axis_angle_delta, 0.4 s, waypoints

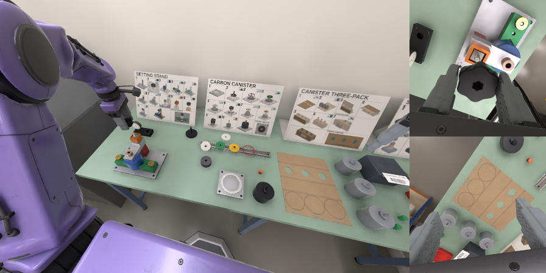R 351 -330 417, 0 0 -100, 64 77 0, 94. L 454 442 250, 0 0 -100, -96 -29 0, 49. Base. Camera 125 19 648, 63 16 -76, 24 -97 0

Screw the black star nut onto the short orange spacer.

right position: 0.0 0.0 0.0; rotation: 0.02 0.76 0.65 0.4
left position: 0.0 0.0 -4.5; rotation: -0.42 0.82 -0.39 0.1; gripper: 3.9
base: 0.0 0.0 0.0
